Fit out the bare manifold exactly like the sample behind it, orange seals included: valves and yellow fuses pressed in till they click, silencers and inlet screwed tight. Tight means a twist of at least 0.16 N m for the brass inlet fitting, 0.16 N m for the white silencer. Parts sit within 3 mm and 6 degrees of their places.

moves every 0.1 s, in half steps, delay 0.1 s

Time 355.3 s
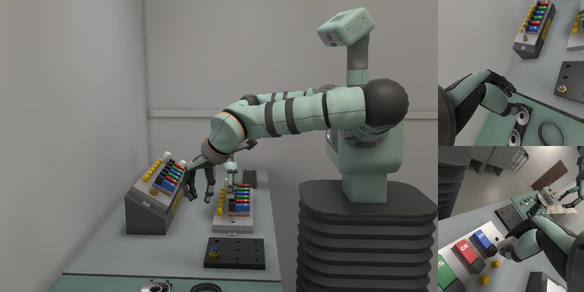C513 R510608575499600499519499402018t513524604i518554605m503555605e531555664 L489582482500600500583500444024t513479605i518442605m503442605e575524446

R520500584501460498500t501517495i499488497m501493498
R520500584501460498500t501515495i499490497m501494498
R519498582501462498500t501514496i499491497
R521498581502462500500t501512496i499492497m500495498
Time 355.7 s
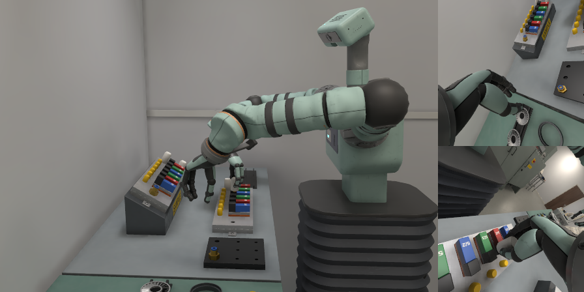C513 R514608593500600499547499412019t512523604i518554605m504555605e537557675 L489582482500600500583500444024t513479605i518442605m503442605e575524446

R521498581502460500500t501511497i499493498
R520498584501460498500e521486530
R520498584501460498500t501514496i499491497
R519500582500460500500t501515496
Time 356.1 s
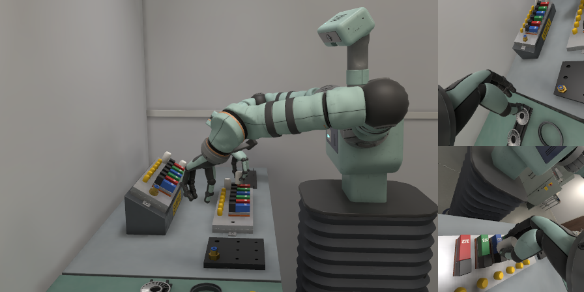C513 R518608610500600499571500429019t512523604i518554605m503555605e542554682 L489582482500600500583500444024t513479605i518442605m503442605e575524446

R519504582502462500500
R519508582502462500500
R518514576502462500500t502516495m501495498
R515522564502468500500
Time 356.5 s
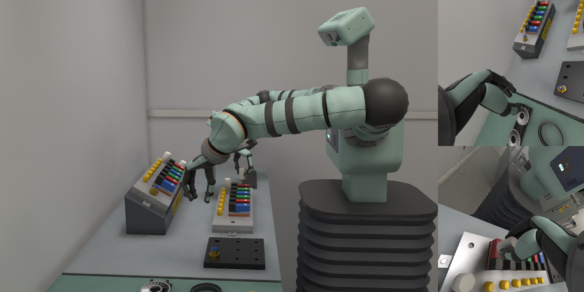C513 R521610626499600499586500449019t512523604i518554605m503555605e547553687 L489582482500600500583500444024t513479605i518442605m503442605e575524446

R512528549501476498500i500490497
R509524531502484500500m500494498
R506518515502484500500t501514496i499491497m500495498
R503508505500454500500t501511497i499493498
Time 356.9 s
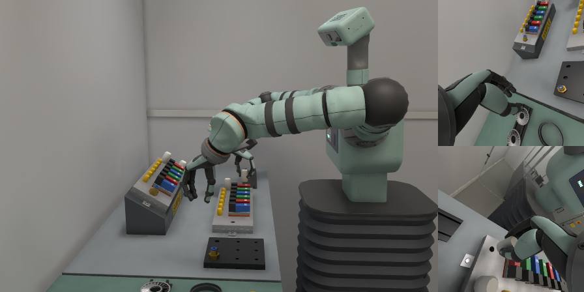C513 R523616635500600500594500466019t513523604i518554605m503555605e549555689 L489582482500600500583500444024t513479605i518442605m503442605e575524446

R502500501500422500500
R502498500500406502500t501513497i500492498
R502498500500402502500t501515496i499490497
R502496500502402500500t501517495i499489497m501494498e466482463
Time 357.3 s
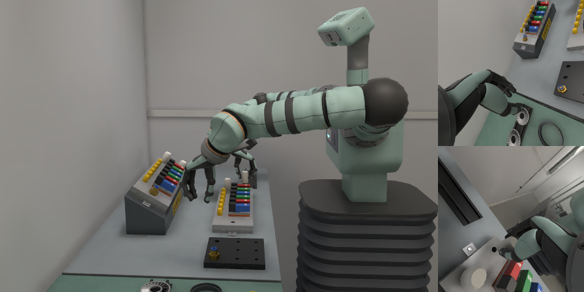C513 R523617635500600499595500531019t513523604i518554605m503555605e542555682 L489582482500600500583500444024t513479605i518442605m503442605e575524446

R502496500502404500500e469466466
R502496501500404502500e477462475
R502498501500410502500t501516495e486474483
R502498501500444500500t501515496i500490497
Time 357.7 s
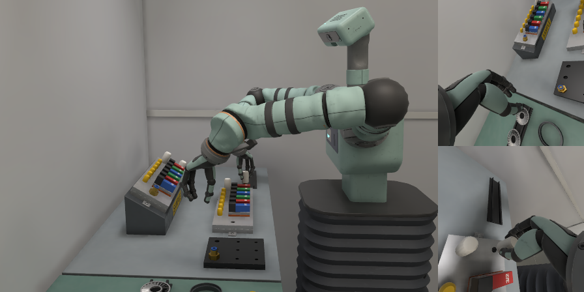C513 R523617635500600500551500586019t512523604i518554605m504555605e537548676 L489582482500600500583500444024t513479605i518442605m503442605e575524446

Ri500491497m500495498
Rt501512497i499493498
Rt501509498i499494498m500496499
hold
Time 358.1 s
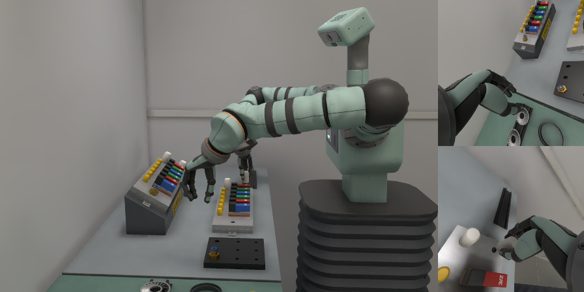C513 R523617635500600500544500590019t512523604i518554605m503555605e537548676 L489582482500600500583500444024t513479605i518442605m503442605e575524446

Rm500497499
hold
hold
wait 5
R502508501502500500500
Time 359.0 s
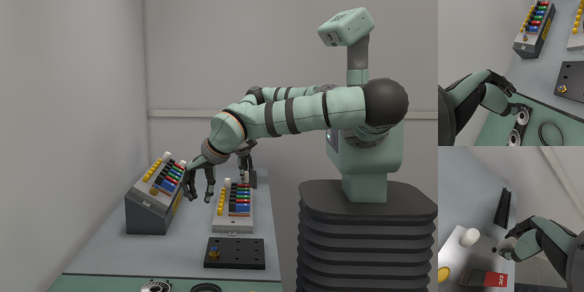C513 R523617635500600500544500590020t512522604i518554605m503555605e537548676 L489582482500600500583500444024t513479605i518442605m503442605e575524446

R502520501
R500524502502500500500
R501522504502500500500
R501518504
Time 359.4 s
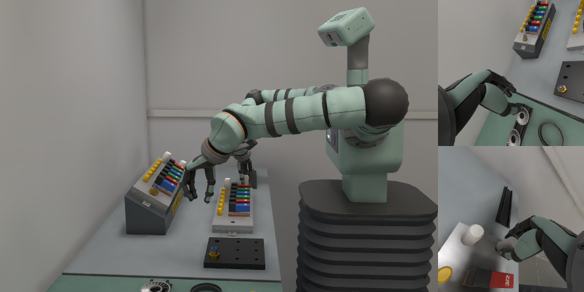C513 R523622635501600502544498590020t512522604i518554605m503555605e536552675 L489582482500600500583500444024t513479605i518442605m503442605e575524446

R502510501
R502502501
R502500501t501511497m500496499
Rt501513497i499492498
Rt502515496i499491497m501495498
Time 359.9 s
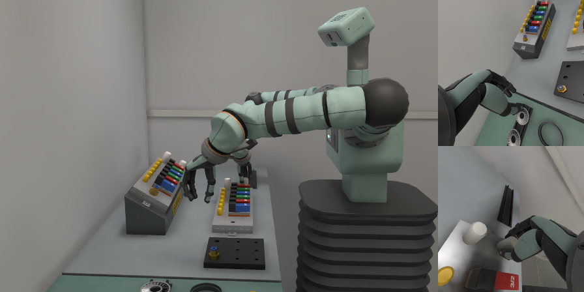C513 R523623635501600502544498590019t512523604i518554605m503555605e536554675 L489582482500600500583500444024t513479605i518442605m503442605e575524446

R502500501500506500500t502515496i499490497m501494498
R503500503500542500500
R503500503500582502500
R503500503500598502500
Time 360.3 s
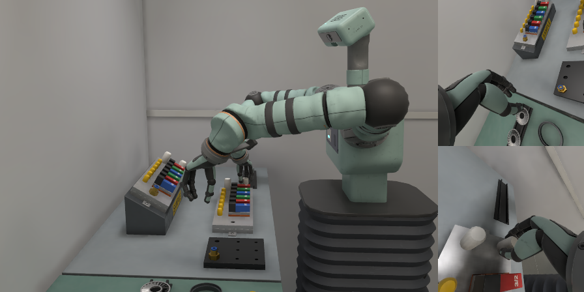C513 R523623635501600502563498578019t513523604i518554605m504555605e536553675 L489582482500600500583500444024t513479605i518442605m503442605e575524446

R505500503500602502500
R505500503500602502500
R505500503500602502500
R504500501500602502500
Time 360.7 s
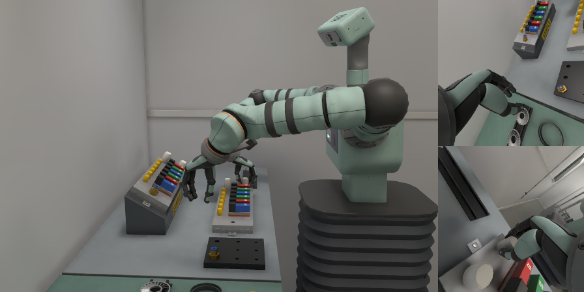C513 R523623635501600502600499503019t513523604i518554605m504555605e542552682 L489582482500600500583500444024t513479605i518442605m503442605e575524446

R504498501500602502500
R504498501499602502500
R504500501499604502500
R502500501500604502500t501514496i500492498m500496499
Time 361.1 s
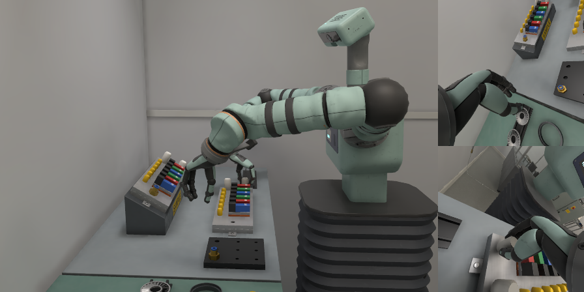C513 R524623635501600502580501440019t513523604i518554605m504555605e550552690 L489582482500600500583500444024t513479605i518442605m503442605e575524446

R502500501500602502500e562482543
R502498500499602502500
R502500500499602502500
R502500501500600502500t502513496
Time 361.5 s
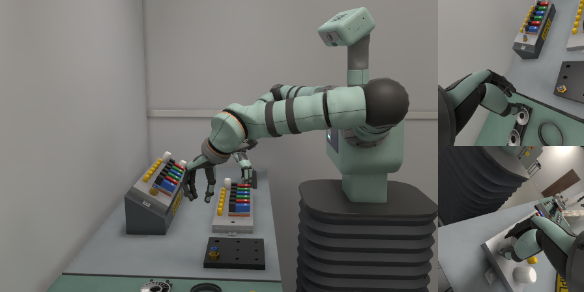C513 R524623635501600503506502400019t512523604i519554605m503555605e566547702 L489582482500600500583500444024t513479605i518442605m503442605e575524446

R500500502500598502500t501512497i499493498
R502500501500590502500
R504500499499580502500t501512497i499492497
R504500499499578502500e532540513
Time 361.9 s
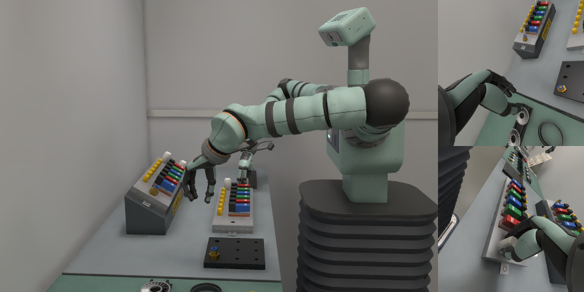C513 R524623634502600503448504414019t512523604i518554605m503556606e572543704 L489582482500600500583500444024t513479605i518442605m503442605e575524446

R502500501500588502500
R500500502501600504500t504514496i499492498m500494498
R498498500501604506500t504515495i499490497m500493497
R498498500501604504500i499489497
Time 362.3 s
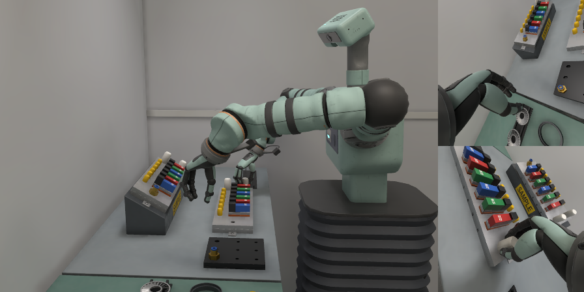C513 R524623634502600502403502476019t513524604i518555605m503556605e574556705 L489582482500600500583500444024t513479605i518442605m503442605e575524446

R499498502501604504500
R499498502503590503500t501517495i499488497m501493498
R500496500503550503500i499488496
hold
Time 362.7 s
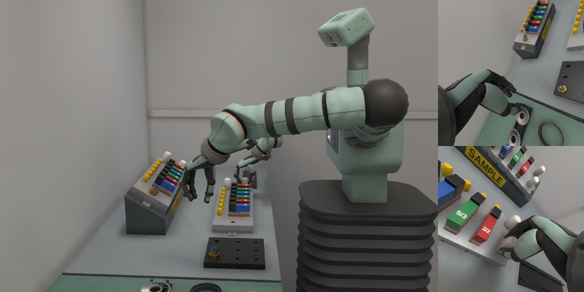C513 R523623634501600501406500535019t513523604i518553605m503555605e565570697 L489582482500600500583500444024t513479605i518442605m503442605e575525446

R502498501t501516495i499491497m500495498
Rt501512496i499494498m500496498
Rt501509498i499495499m500497499
Rt501508498i499495499
Rt500504499i500498499m500498499
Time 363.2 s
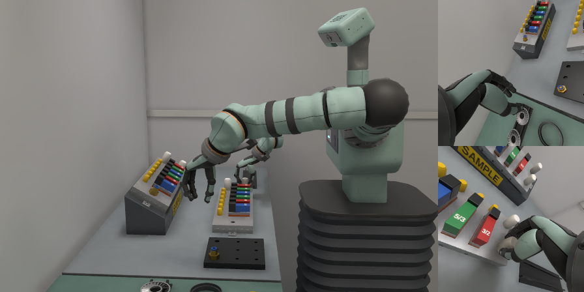C513 R523623634501600502407500535020t513522604i518554605m503555605e564570697 L489582482500600500583500444024t513479605i518442605m503442605e575524446

Rt500501500i501500500m500499500
R503498503498500500500t500499500i500501500m500501500
R505498505496500501500t500499500i500502500m500502500
R506498507496468501500t500498500i500502500m500503500
R505498505498426500500t500496500i500504500m500504500
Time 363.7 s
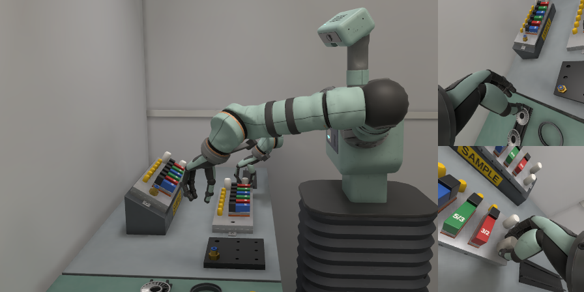C513 R523624634501600500405501532023t513521604i519556605m503557605e568567700 L489582482500600500583500444024t513479605i518442605m503442605e575524446

R505496503500400500500t500496500i499506500m500505500
R502496501498392500500
R502496501498398500500t500499500
R502496501498406500500i499500500e505432505
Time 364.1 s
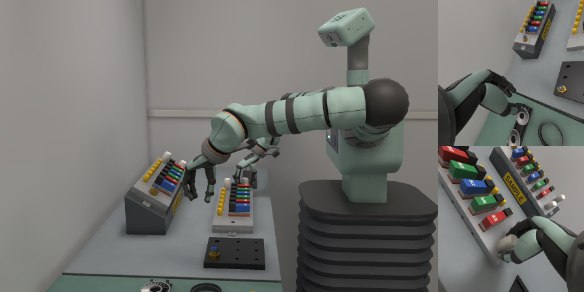C513 R524624635501600501408502461032t513517604i518562605m503562606e577553706 L489582482500600500583500444024t513479605i518442605m503442605e575524446

R500496500496412499500i500499500m501500500
R496494501496420501500
R497496503498426500500
R499496502500422500500e478514493
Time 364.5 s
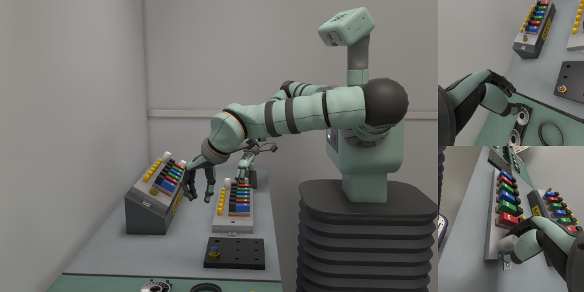C513 R524624635500600501449501414032t513517604i518562605m504562606e573543705 L489582482500600500583500444024t513479605i518442605m503442605e575524446

R500496498498408500500
R501496498498396499500
R500494498498392499500
R500496498498394499500
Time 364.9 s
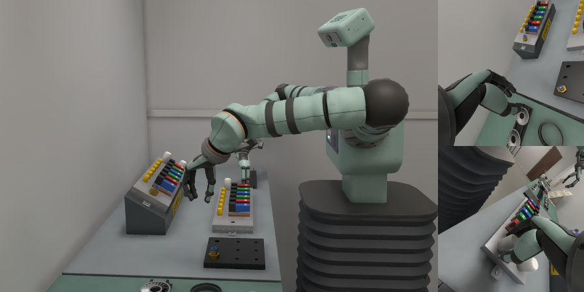C513 R524624635500600501518501402032t513517604i518562605m504562606e564551701 L489582482500600500583500444024t513479605i518442605m503442605e575525446

R501496498500394500500e424518450
R501496498502394500500
R501496498502394500500
R502498500502394500500
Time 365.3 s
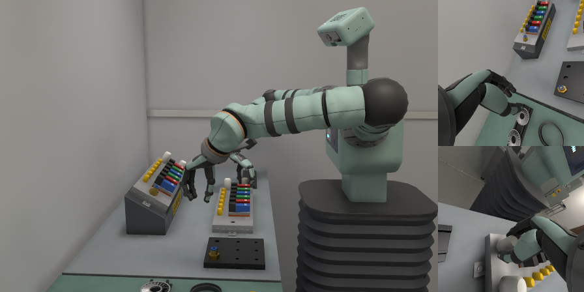C513 R523623635500600499583499445032t513517604i518562605m504562606e550554690 L489582482500600500583500444024t513479605i518442605m503442605e575524446

R502498500502394501500
R500498500502394501500e448490445
R500498500502392501500
R502496500502392501500
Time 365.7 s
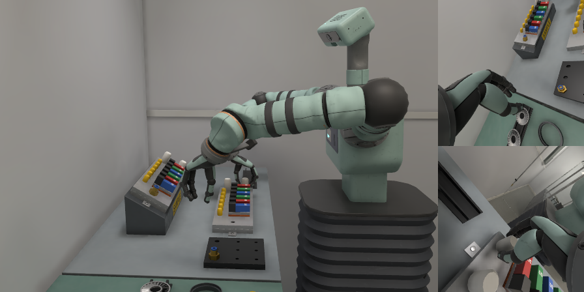C513 R523624635500600499598500522032t513517604i518562605m504562606e540553680 L489582482500600500583500444024t513479605i518442605m503442605e575524446

R502496501502394501500
R502496501502394501500
R502498501500394502500
R502498501500394502500
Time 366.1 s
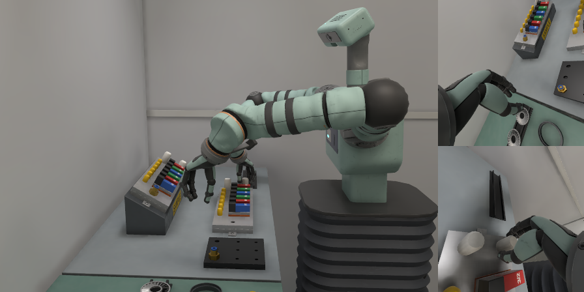C513 R523623635500600500551500586032t513517604i518562605m504562606e537554676 L489582482500600500583500444024t513479605i518442605m503442605e575524446

R502498501500396502500e511512512
R502498501500416500500t500505500i500494500m500494500
R502498501502458500500
Rt500505500i500494500m500494500
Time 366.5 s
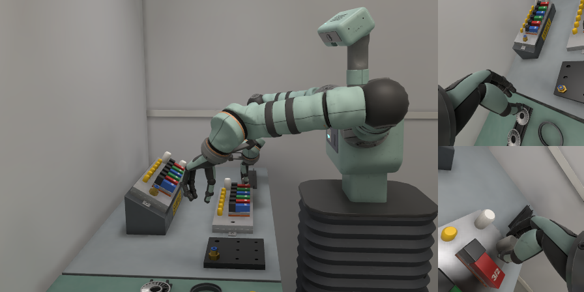C513 R523623635500600500489500599030t513518604i518560606m504561606e540556679 L489582482500600500583500444024t513479605i518442605m503442605e575524446

Rt500504500i500496500m500496500
Rt500505499i500495499m500498499
Rt502517495i499488496m500495498
R502498501498522500500t503527490i499481493m500491496
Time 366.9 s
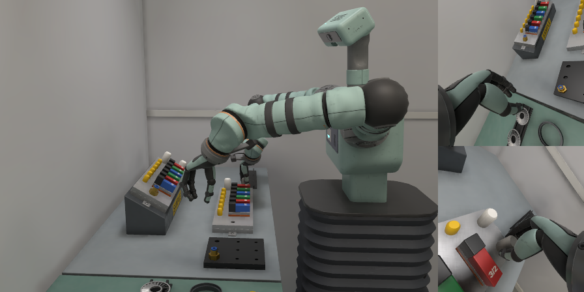C513 R523623635500600501485500599021t513522605i518556606m504555605e540557679 L489582482500600500583500444024t513479605i518442605m503442605e575524446

R502498501498562500500t503524491i499483494m500492497
R502496501500594500500i499483494m500492497
R502496501500604500500t503522492
R502496501500606500500t502521493i499485495m500493498
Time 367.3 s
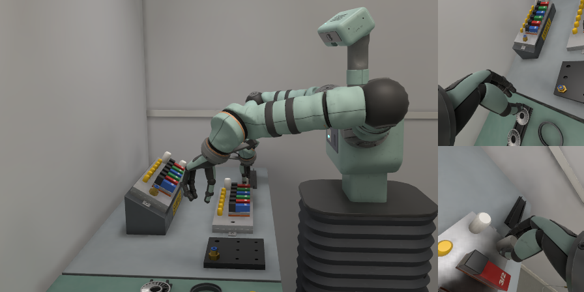C513 R523624635500600500526500597019t513523604i518555605m503554605e537552675 L489582482500600500583500444024t513479605i518442605m503442605e575524446

R502496501500606500500t502518494i500486496m500494498
R500496502500604500500t502516495i500488496m500495498
R500496502500604500500t501513497i500489497m501496499
R502496501498604500500t501511497i499491497m501497499
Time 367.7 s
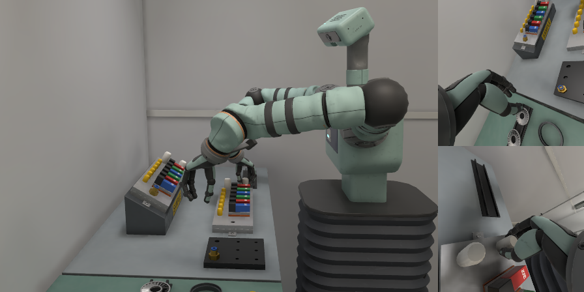C513 R523624635500600500588500548019t512523604i518555606m503554605e537549677 L489582482500600500583500444024t513479605i518442605m503442605e575524446

R503496503498604500500t502509498i499492498
R501498504500604500500t502508498i499493498m500497499
R500498502500604500500
R503496503499604502500
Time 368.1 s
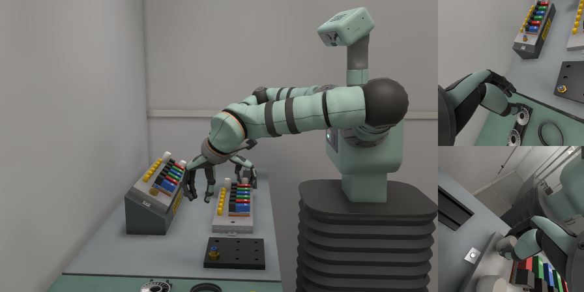C513 R523624635501600501592500460020t512523604i518556606m504555605e548550689 L489582482500600500583500444024t513479605i518442605m503442605e575524446

R503496503499604502500t502510497i499491497e566488554
R503498503500604500500t502511497i499490497
R503496503500604500500t502512497m500496498
R503496503499604502500t502513496i499489497m500495498e561470533
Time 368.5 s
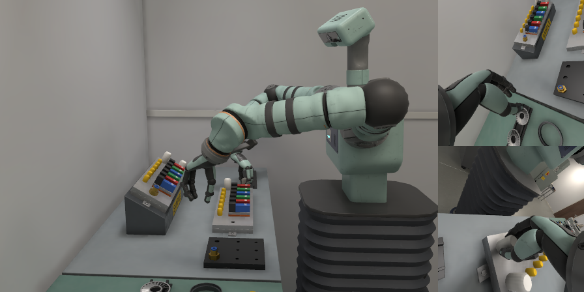C513 R523624635501600501535500406020t513523604i518556606m503554605e562547700 L489582482500600500583500444024t513479605i518442605m503442605e575524446

R503498505501604504500
R503498505500596502500t502514496i499488496
R505498503499580502500t501513496i499487496
R506496501498566500500e525502510 Le498502500
